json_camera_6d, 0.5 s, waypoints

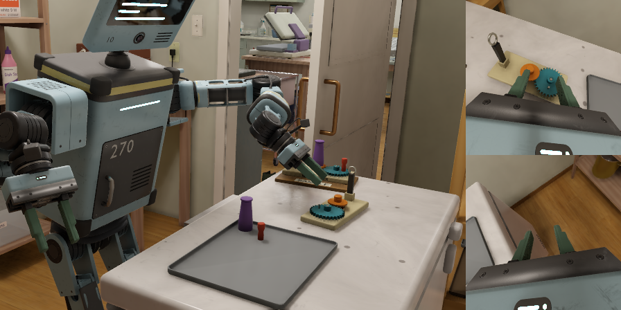R -295 143 890, 40 88 -24, -77 18 -61, 43. L 240 62 1465, 71 69 -15, -41 23 -88, 53. Base. Camera 563, 4 -96 -27
{"right": {"position": [-0.295, 0.143, 0.890], "rotation": [0.494, -0.431, -0.755, -0.772, 0.183, -0.609], "gripper": 0.043}, "left": {"position": [0.240, 0.062, 1.465], "rotation": [0.569, -0.690, -0.448, -0.411, 0.233, -0.881], "gripper": 0.053}, "base": [0.000, 0.000, 0.000]}

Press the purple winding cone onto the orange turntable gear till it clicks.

{"right": {"position": [-0.294, 0.144, 0.890], "rotation": [0.494, -0.431, -0.755, -0.772, 0.182, -0.609], "gripper": 0.043}, "left": {"position": [0.143, 0.043, 1.407], "rotation": [0.471, -0.624, -0.623, -0.690, 0.179, -0.701], "gripper": 0.056}, "base": [0.000, 0.000, 0.000]}
